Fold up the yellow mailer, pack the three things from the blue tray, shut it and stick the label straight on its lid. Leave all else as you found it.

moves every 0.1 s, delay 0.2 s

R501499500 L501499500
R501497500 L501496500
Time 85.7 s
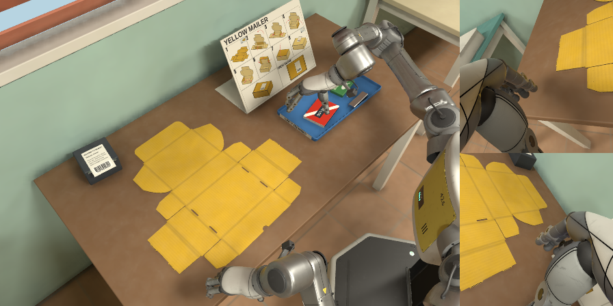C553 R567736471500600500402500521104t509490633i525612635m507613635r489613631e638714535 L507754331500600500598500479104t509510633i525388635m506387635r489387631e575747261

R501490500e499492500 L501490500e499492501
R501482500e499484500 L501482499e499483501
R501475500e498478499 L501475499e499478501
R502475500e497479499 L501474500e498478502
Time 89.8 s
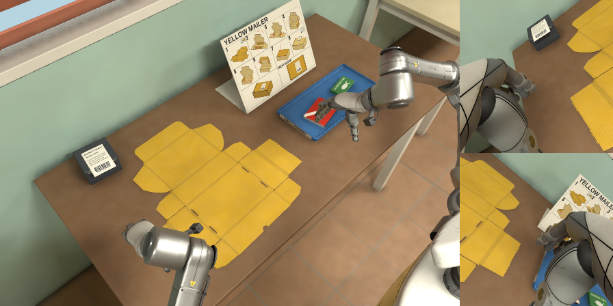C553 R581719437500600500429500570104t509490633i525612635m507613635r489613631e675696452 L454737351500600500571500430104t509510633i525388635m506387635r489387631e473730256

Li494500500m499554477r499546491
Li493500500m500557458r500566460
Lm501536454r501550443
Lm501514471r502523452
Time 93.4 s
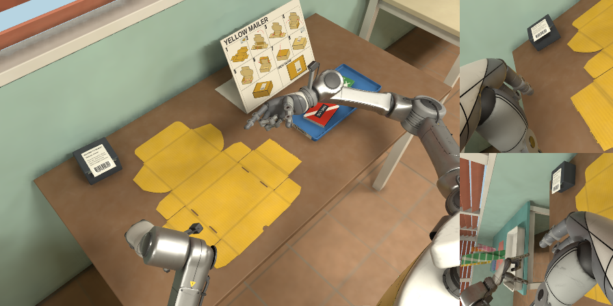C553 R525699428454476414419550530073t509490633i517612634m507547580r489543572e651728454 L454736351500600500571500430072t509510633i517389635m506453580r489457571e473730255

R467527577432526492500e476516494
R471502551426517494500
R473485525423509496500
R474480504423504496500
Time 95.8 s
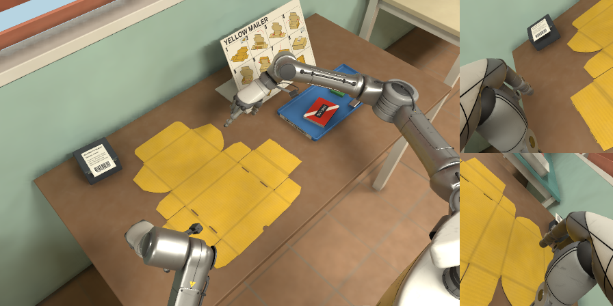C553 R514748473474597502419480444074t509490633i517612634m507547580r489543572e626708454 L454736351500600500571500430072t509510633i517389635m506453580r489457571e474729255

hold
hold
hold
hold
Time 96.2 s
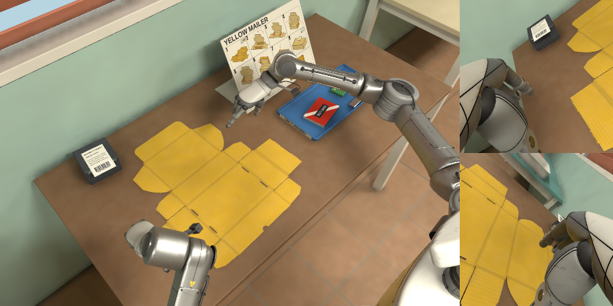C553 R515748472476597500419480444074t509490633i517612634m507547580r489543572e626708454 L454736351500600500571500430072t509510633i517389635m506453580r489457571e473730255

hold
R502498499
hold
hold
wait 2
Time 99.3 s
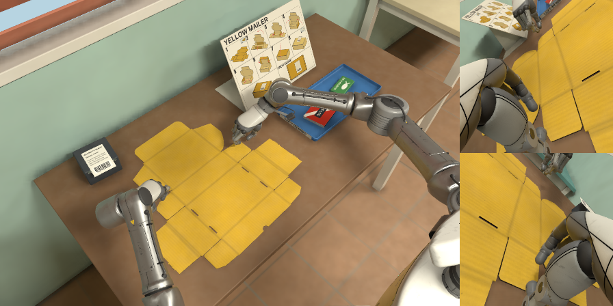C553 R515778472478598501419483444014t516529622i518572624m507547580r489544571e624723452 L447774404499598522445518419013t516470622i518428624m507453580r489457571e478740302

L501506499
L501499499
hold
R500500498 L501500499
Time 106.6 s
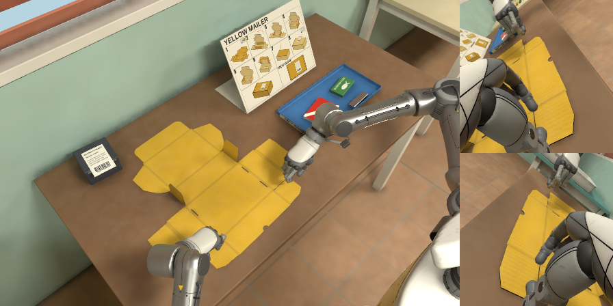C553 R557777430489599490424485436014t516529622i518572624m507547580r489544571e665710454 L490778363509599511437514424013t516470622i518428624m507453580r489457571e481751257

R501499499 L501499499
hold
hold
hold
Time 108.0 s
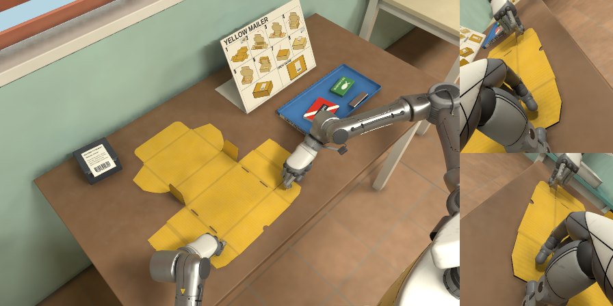C553 R556784430490599491424486436014t516529622i518572624m507547580r489544571e663714455 L491784364509599510436514424013t516470622i518428624m507453580r489457571e482754257

R499499497 L504499502t500500501
R499496497499500501500 L503495501501500499500
R499491497499500502500 L503491501502500498500
R498486497498500503500 L503486501503500498500
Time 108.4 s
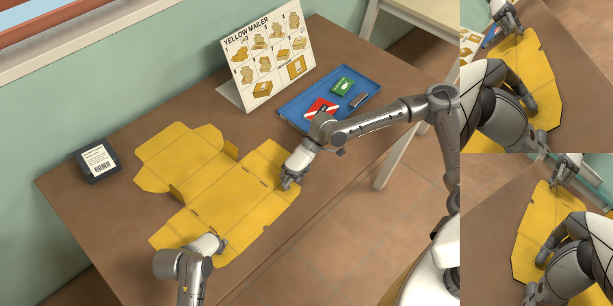C553 R555783429490599490424486436017t516527623i518572624m507547580r489544571e662714455 L492783365509599511436514424017t516474623i518428624m507453580r489457571e482755258

R498483496497500504500t501504500 L503484502504500497500t501495499
R497482495496500505500t501506499 L504482503504500496500t501494498
R496481494496500505500t501507499 L506481504505500496500t501492498
R493480492495500505500t502509498 L508480506505500495500t502491498
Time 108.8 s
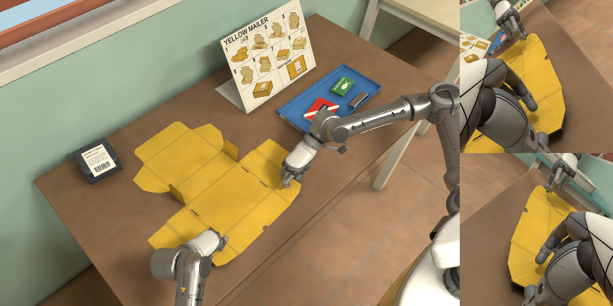C553 R554777428485598487425480437019t515524623i518572624m507547580r489544571e664713454 L493777366513598516437520425019t515476624i518428624m507453580r489457571e482754257

R491480490495500506500t502510498 L510480509506500494500t502490498
R489482487494500507500t502511498 L513481511507500494500t502489498
R489485488494500507500t502512498e496506500 L513485511507500494500t502489498
R500492498t502511499e502504499 L502493500t502490499
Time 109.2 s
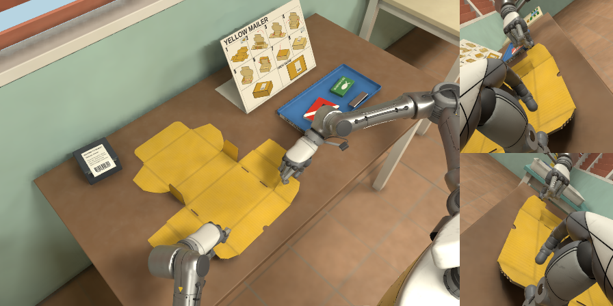C553 R551768425477595481427470439018t516526622i518572624m507547580r489544571e665713454 L496768369519595523439530427016t516473622i518428624m507453580r489457571e482754259

R512500510e511500498 L489501487
R518511516t500500501 L484511481500500500500t500500501
R516521515500500500500t499495501 L486521483t499505501
R510531509t499493501 L491530490t499507501
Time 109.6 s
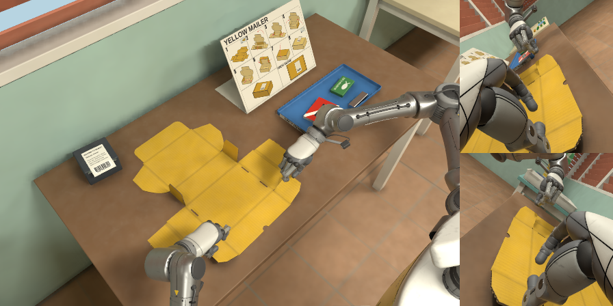C553 R553767426474594478428466440007t517536621i518572624m507547580r489544571e667713454 L494768367522594527440535428007t517464621i518428624m507453580r489457571e482755257

R504532504 L496532496
R502520500 L499521499
R501506499
hold
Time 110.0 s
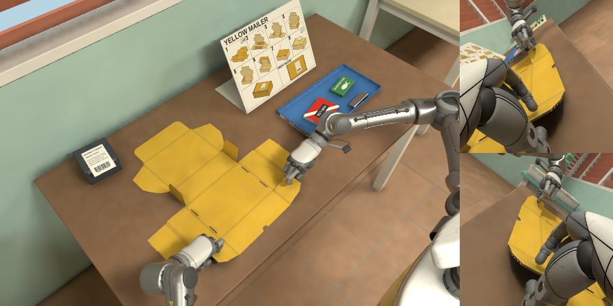C553 R556780430474594477428466440014t516530622i518572624m507547580r489544571e670719453 L491780364523594526440534428013t516470622i518428624m507453580r489457571e486758253

L501499499
R499499499 L501499500
R494498494 L506498505
R490495488500500501500 L512494511501499500500
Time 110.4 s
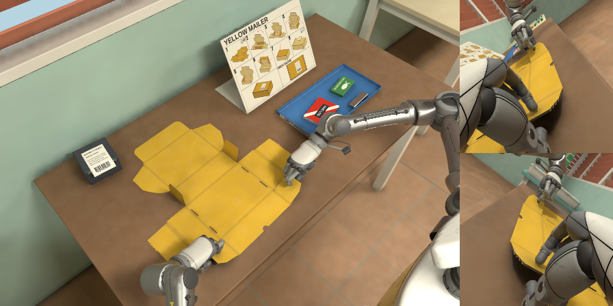C553 R556780430474594478428466440014t516529622i518572624m507547580r489544571e670720453 L491780364522594526440534428014t516471622i518428624m507453580r489457571e486759253

R488485486499500502500 L514484513502499500500
R487475486499500503500e490491503 L515475512503500499500
R483473482497500504500 L518474516504500497500
R479479477496500505500 L523479521505500495500
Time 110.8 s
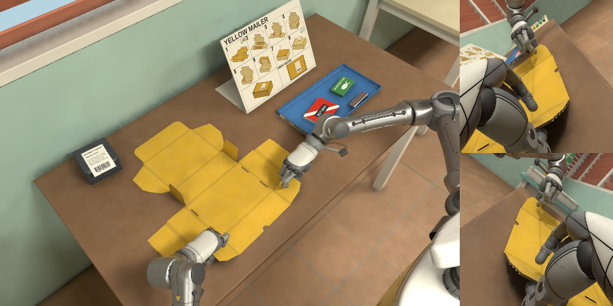C553 R551775424472593477429464440015t516529622i518572624m507547580r489544571e666718454 L496775369523593528440536428014t516471622i518428624m507453580r489457571e485759256

R475488473495500505500 L527488526506500495500
R473497471495500506500 L528498528506500495500
R474509472494500507500e477524499 L527509527507500494500t500499501
R477519475493500508500t500501500e481532496 L524518523509500494500
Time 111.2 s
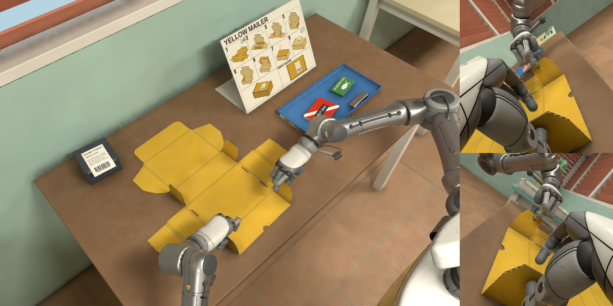C553 R541769414466589471432455442015t516528622i518572624m507547580r489544571e659721454 L507769379529589535443545431014t516472622i518428624m507453580r489457571e486763265

R483525481494500508500 L519524516508500495500
R490524487496500506500t500501500 L513525510506500496500t500499500
R496515493 L506516505
R499502497 L503502501
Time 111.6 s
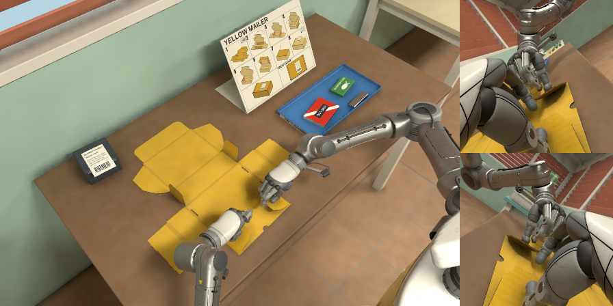C553 R533778406458583463437444446014t516529622i518572624m507547580r489544571e653734452 L515778388536583543447556436014t516471623i518428624m507453580r489457571e494773269

R499483498504500495500t500501500 L502482501495500504500
R499463498508500490500 L501462501489500508500
R500454499511501487500e481428511 L500454499487499511500
R502459500512501486500t500499500e482435506 L500459497486499512500
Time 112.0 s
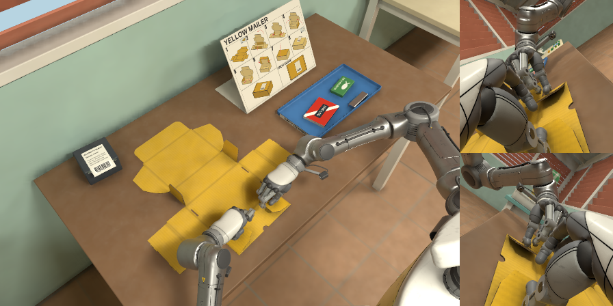C553 R532772405463587468434452443014t516530622i518572624m507547580r489544571e650723455 L515772388531588537444548433014t516471623i518428624m507453580r489457571e489767272

R503463501512500486500t500499500e483447501 L499464497486500512500
R503468501512500487500e482457498 L499468498487500511500
R502479501508500492500 L499480498492500507500
R501492500 L500492498
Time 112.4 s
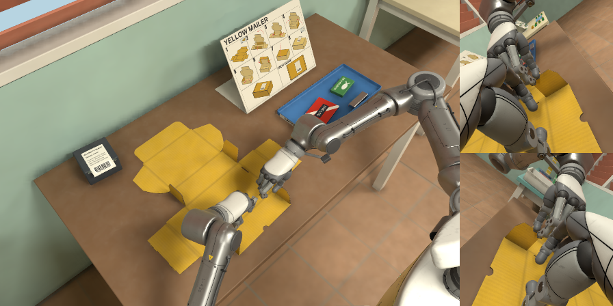C553 R533757407481597484426476437014t516529622i518572624m507547580r489544571e643699456 L514757387515597519438524425013t516470623i518428624m507453580r489457571e478750281

hold
hold
hold
hold
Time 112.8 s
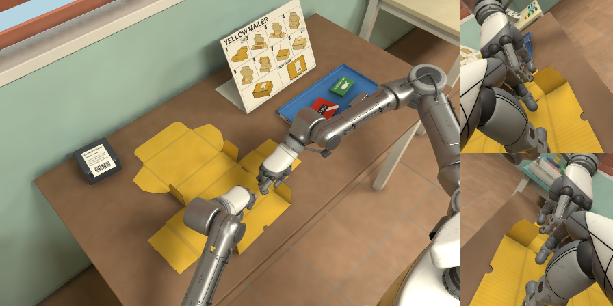C553 R534755407484598487425479437014t516529622i518572624m507547580r489544571e642697456 L513755386513598516438521425013t516470623i518428624m507453580r489457571e477748283

hold
R501500498
hold
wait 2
Rt500499501i500502502
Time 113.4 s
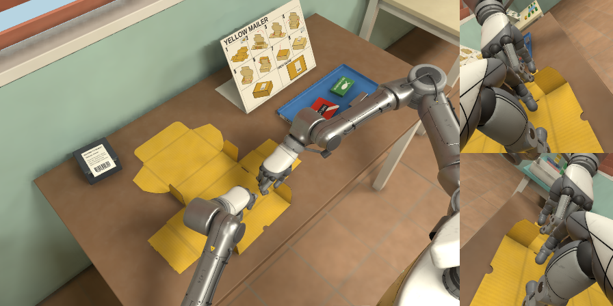C553 R534755407484598487425479437014t516529622i518572624m507547580r489544571e642697456 L513755386513598516438521425013t516470623i518428624m507453580r489457571e477748283

Rt498493507i498510508
Rt496480512i498525512
Rt494467510i499530509
Rt495470504i501525503
Ri501516498
Rt499492499
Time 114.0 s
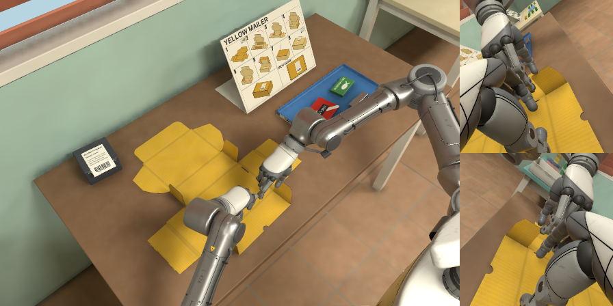C553 R534755407484598487425479437054t511504635i516601636m507547581r489544571e642697456 L513755386513598516438521425013t516470623i518428624m507453580r489457571e477748283

Rt499496499
Ri500501500
hold
R497499500500502499500t501504501i500492502 L496500498t500502500i500498500
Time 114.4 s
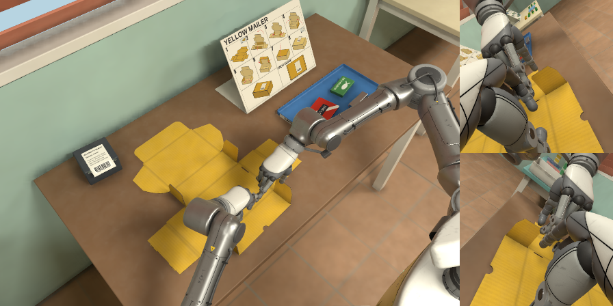C553 R534755407484598487425479437073t509491633i516612634m507547581r489544571e642697456 L513755386513598516438521425013t516470623i518428624m507453580r489457571e477748283

R489499502501507498500t501508501i500488501 L483500493499501500500t500503500i500497500
R482499504501511496500t502511501i500489501 L470500489499502500500
R479498505502513496500t502511500i500491500 L466500487
R479498505502514496500t502509500i500492500 L466501487500502501500
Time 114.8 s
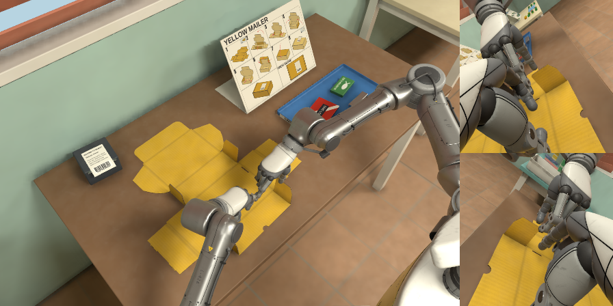C553 R531755408485598488421481442063t510496634i516602636m507547581r489544571e638696455 L509755385513598515437520425016t516472623i518426624m507453580r489457571e476746280

R480498505502514497500t502509500i500490500 L466501487499502501500
R480499506502514497500t502510500i500490500 L466501488499502501500
R480500505502514497500t502510500i500489500 L467500488499502501500
R480499505502514497500t502510500i500496500 L467501488499502501500
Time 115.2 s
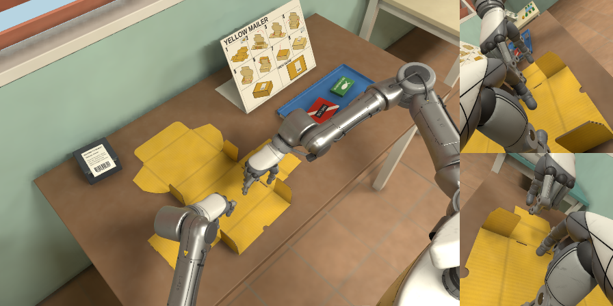C553 R522755410490599493410488458045t512508634i516591636m507547581r489544571e631695454 L494756379513598515435520427018t516473623i518425624m507453580r489457571e475743275

R480499506502514497500t501503500i500496500 L467502488499502501500
R480501506502514497500t500501500i500497500 L468504489
R480504505502513496500t500501500 L469506490499501501500
R481508505502513496500 L471509491499501501500
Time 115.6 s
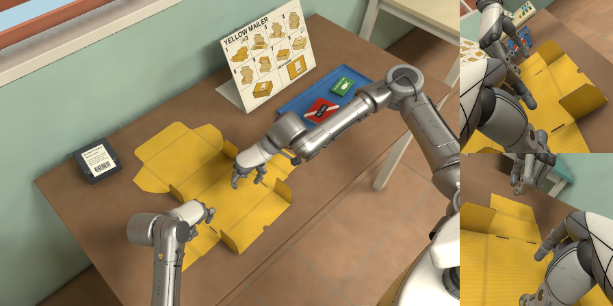C553 R513755413494600496403494477032t513517634i516584636m507547581r489544571e622696452 L480757374513598514432519429018t516473623i518425624m507453580r489457571e474741272

R483514505502511497500t500499500i500498500 L473513492499501501500
R487520504502509498500t500507499i500491498m500500498r500500499e482513495 L476516493
R492523503501507499500t500502500i500500499m500500499r500499500e487513496 L479519496
R496523501501504500500i500502500r500499500 L482521497
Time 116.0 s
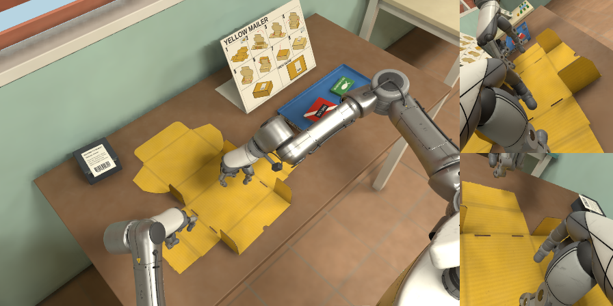C553 R505760415500600499400499493030t513518634i516581636m507547581r489544571e613699450 L467762371513598513431518430018t516473623i518425624m507453580r489457571e474740273

R499525501501502500500m500500501r500500501 L483523498
R500523500 L483522498
R501525500 L484523498
R502521500 L488519498
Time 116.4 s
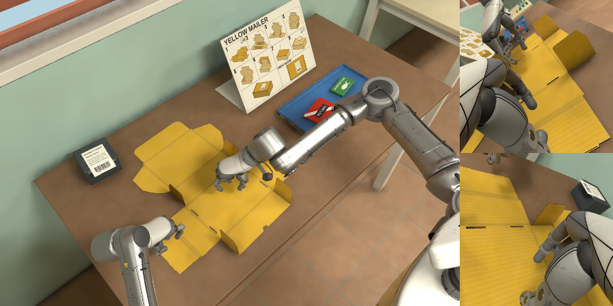C553 R503770416501600500400501499028t514520634i516581635m507547580r489543572e610706449 L458771370513598512431518430018t516473623i518425624m507453580r489457571e475743275

R502511500 L494510500
L499502500
hold
hold
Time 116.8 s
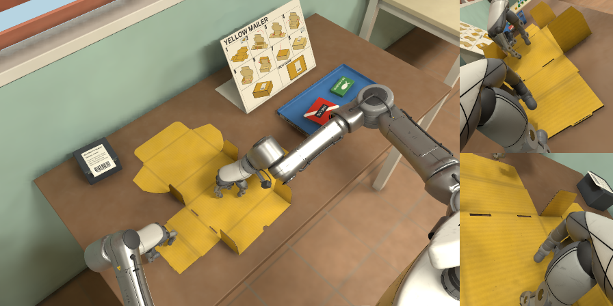C553 R503777416501600500400501499028t514520634i516582635m507547580r489543572e610710449 L454778369513598512431518430018t516473623i518425624m507453580r489457571e475745276

hold
hold
R501499501 L502499500
hold
hold
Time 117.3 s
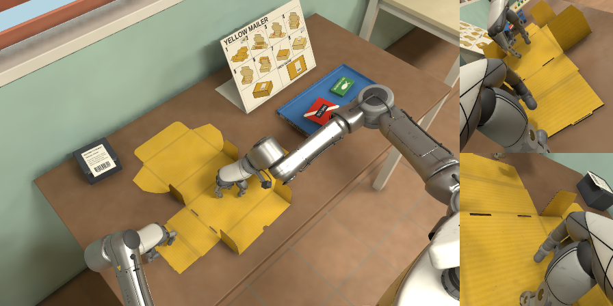C553 R503777416500600500400500499028t514520634i516582635m507547580r489543572e610710449 L454778369512598512431517429018t516473623i518425624m507453580r489457571e475745276

L501499500500501500500
hold
R502500500
R502508500 L501507499
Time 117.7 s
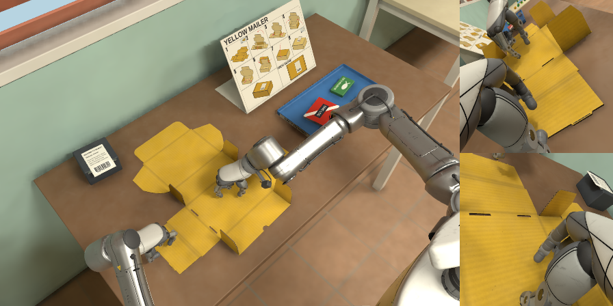C553 R503777416500600500400500499028t514520634i516582635m507547580r489543572e610710449 L454778369513598512431517430018t516473623i518425624m507453580r489457571e475745277

R501518500 L500518498
R501517499 L501517500
R502510500 L503507502
L504501504
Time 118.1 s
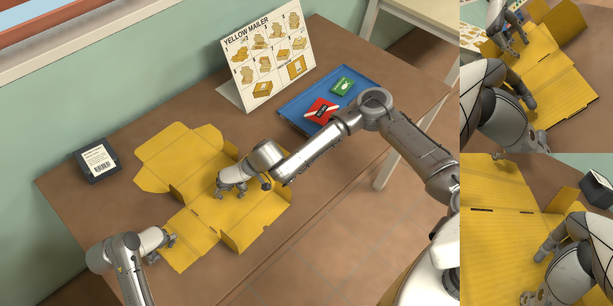C553 R503780416500600500400500499028t514520634i516580635m507547580r489543572e610713449 L454783369512598512431517430017t516473622i518425624m507453580r489457571e476747277

L505501505
L506501506
Rt500501500 L506501506
Ri500502501 L505500505
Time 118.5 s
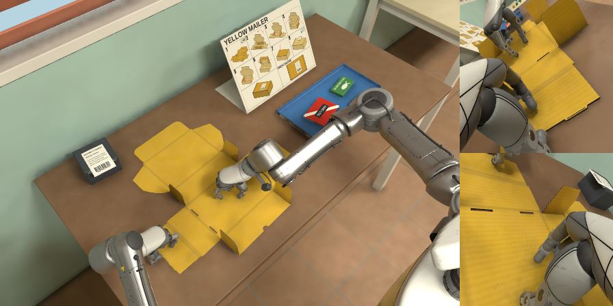C553 R503780416500600500400500499028t514520634i516580635m507547580r489543572e610713449 L455784370512599512431517430019t516474622i518425624m507453580r489457571e477747278

L503499504
Ri500503501 L502496503t501496500
L502493503t501494500
L504488503501500499500t501493499
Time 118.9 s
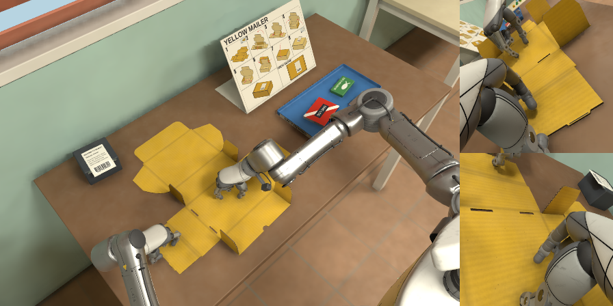C553 R503780416499600500400499499028t513519634i516580635m507547580r489543572e610713449 L456783371512599512431517430022t515478623i518425624m507453580r489457571e477747278

Ri500504501 L505483504502500499500t502492498
L508478507503500498500t502490498
Rt501503501i500505501 L511475510503501497500
L513476513503501496500t503487498
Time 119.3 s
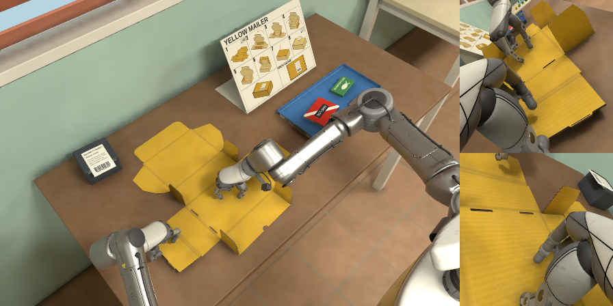C553 R503780416499600500400499499028t513519634i516580635m507547580r489543572e610713449 L456778372513598514431519430024t515479623i518425624m507453580r489457571e476746278

L515478515504501495500t503485497
Ri500505501 L515484515505501494500t503484497
L513491512505501495500t503484497
L509497507503500496500
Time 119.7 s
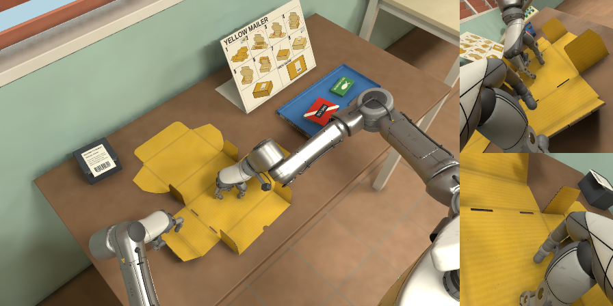C553 R503780416500600500400500499027t514520635i516580636m507547580r489543572e610713449 L461767377518596519432526431019t516475621i518425624m507453580r489457571e475744280

Rt500502499i499505500 Lt501494500
Ri499505500 L495502494500500500500t500499502e499496497
Rt500501499 L485504484498500503500t500502503
Ri499506501 L481510480496500504500t499505503
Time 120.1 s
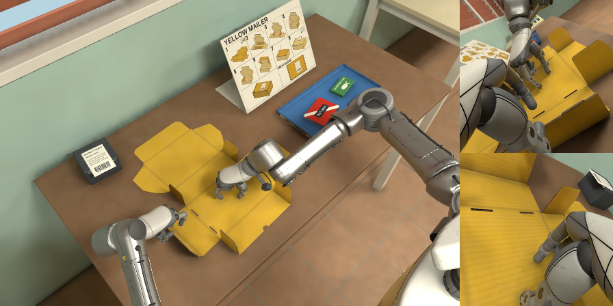C553 R503780416500600500400500499027t514520634i516581635m507547580r489543572e610713449 L462766378521596521433530432009t518464619i518425624m507453580r489457571e475744280

L483518482496500503500t499508501
L488527488497500502500t499507501
R502510500500501499500 L493532492t499505500
L497523496499500501500
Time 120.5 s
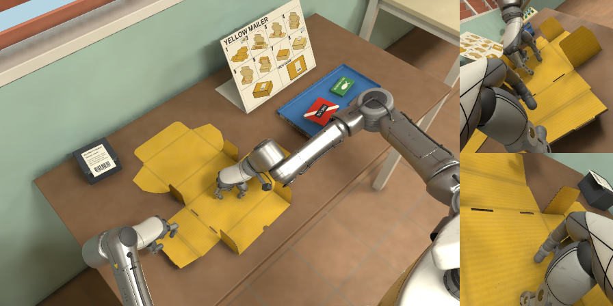C553 R503780416499600500400499499028t514520634i516581635m507547580r489543572e610713449 L455773370517597517432524431016t516471622i518425624m507453580r489457571e475744277

L499510499
Rt500502501 L500501501500500501500
hold
hold
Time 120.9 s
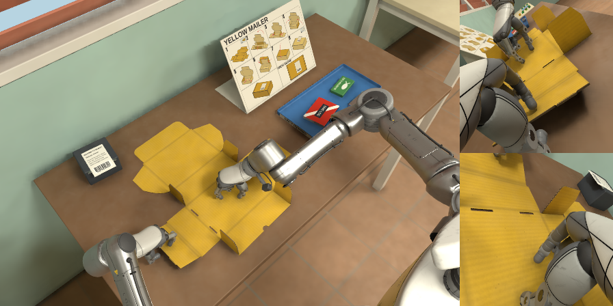C553 R503780416499600500400499499028t514520634i516581635m507547580r489543572e610713449 L454780369516597516432523431018t516473622i518425624m507453580r489457571e476746277

R501510500i500507500
hold
L500500501
Rt500501500
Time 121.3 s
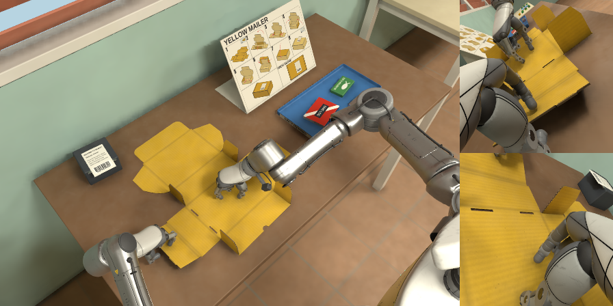C553 R503780416500600500400500499028t514520634i516582635m507547580r489543572e610713449 L454780369516597516432522431018t516473622i518425624m507453580r489457571e476746277

hold
hold
L505506504
Ri499506501 L509511507501500499500
L512509511502500498500
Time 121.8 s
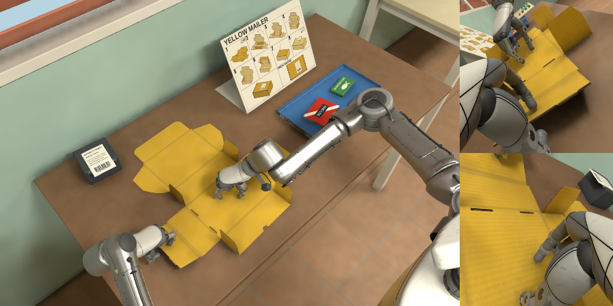C553 R503780416500600500400500499028t514520634i516582635m507547580r489543572e610713449 L454780369516597516432522431018t516473622i518425624m507453580r489457571e476746277

Rt500501500 L513501513503500497500
L512491512504500497500
L510483510504500496500
L508477508504500496500
